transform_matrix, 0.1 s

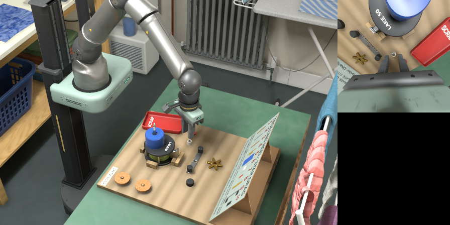R 551 -170 82, 0 0 -100, -86 52 0, 26. Camera 992 -1269 1190, -32 69 -65, 91 42 -1
matrix: -0.517 -0.856 -0.001 0.551 -0.856 0.517 -0.001 -0.170 0.002 0.001 -1.000 0.082; gripper: 0.026

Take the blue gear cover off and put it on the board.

matrix: -0.517 -0.856 -0.003 0.531 -0.856 0.517 0.000 -0.189 0.002 0.002 -1.000 0.122; gripper: 0.064
